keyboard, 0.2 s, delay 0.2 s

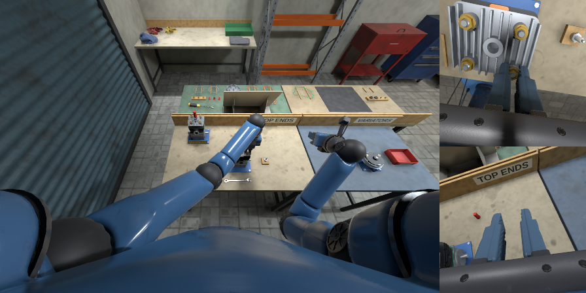R 436 530 419, 12 62 78, 99 0 -16, 24. L 159 696 447, 0 100 0, 100 0 -1, 12. Base. Head 0 56. Camera 907, 0 83 56, 100 0 0

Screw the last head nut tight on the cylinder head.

L> e1 z15
